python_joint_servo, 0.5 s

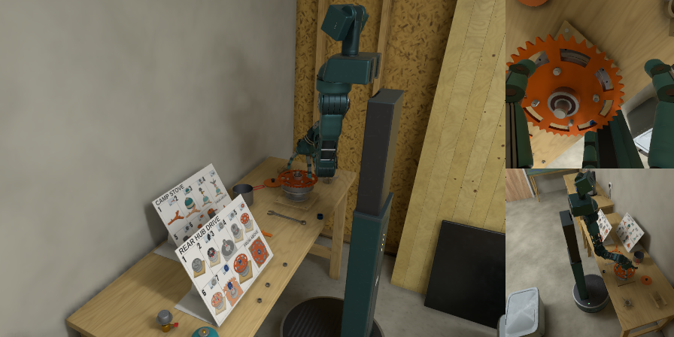R joints 65 12 108 40 -103 120, 302 -304 170, 1 0 -100, -98 -17 -1, 148, tips 0 -84 152, 74 43 152, -74 43 152. Torso joints 813. Base. Camera -340 1358 996, 45 -79 -42, -87 -49 -2
arm.servo_j([1.130, 0.207, 1.881, 0.703, -1.795, 2.101])
arm.gripper.move(0.148)
arm.move_thumb(0.000, -0.084, 0.152)
arm.move_index(0.074, 0.043, 0.152)
arm.move_middle(-0.074, 0.043, 0.152)
torso.move(0.813)
base.move(0.000, 0.000, 0.000)

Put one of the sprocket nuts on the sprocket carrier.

arm.servo_j([1.073, 0.172, 1.966, 0.704, -1.770, 2.093])
arm.gripper.move(0.131)
arm.move_thumb(0.000, -0.072, 0.153)
arm.move_index(0.062, 0.036, 0.152)
arm.move_middle(-0.062, 0.036, 0.153)
